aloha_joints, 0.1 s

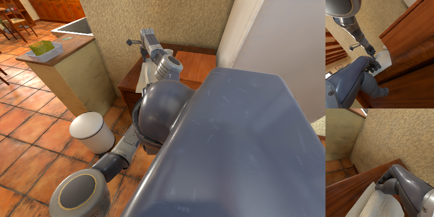R joints 74 85 -61 19 60 -53 1, 403 -848 33, 4 -7 -100, 53 -85 8, 0, tips 15 42 126, 17 52 126, 6 45 63, -10 43 56, -22 42 51. L joints -67 75 -97 22 -16 -14 110, 235 -556 -13, 16 -63 -76, -19 74 -65, 65, tips 15 -7 124, 21 -87 125, 4 -87 126, -12 -87 121, -27 -89 109. Torso joints 546. Camera 52 -78 473, 17 -62 -76, -96 -27 0
[-1.168, 1.303, -1.695, 0.380, -0.275, -0.245, 1.919, 0.68, 0.015, -0.007, 0.124, 0.021, -0.087, 0.125, 0.004, -0.087, 0.126, -0.012, -0.087, 0.121, -0.027, -0.089, 0.109, 1.293, 1.483, -1.067, 0.335, 1.051, -0.918, 0.019, 0.00, 0.015, 0.042, 0.126, 0.017, 0.052, 0.126, 0.006, 0.045, 0.063, -0.010, 0.043, 0.056, -0.022, 0.042, 0.051, 0.546]

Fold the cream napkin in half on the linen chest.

[-1.177, 1.300, -1.700, 0.361, -0.254, -0.232, 1.907, 0.63, 0.015, -0.008, 0.124, 0.021, -0.082, 0.125, 0.004, -0.085, 0.125, -0.012, -0.087, 0.121, -0.027, -0.088, 0.109, 1.283, 1.486, -1.065, 0.318, 1.052, -0.909, 0.012, 0.00, 0.017, 0.069, 0.115, 0.022, 0.027, 0.114, 0.006, 0.045, 0.063, -0.010, 0.044, 0.055, -0.021, 0.041, 0.051, 0.546]
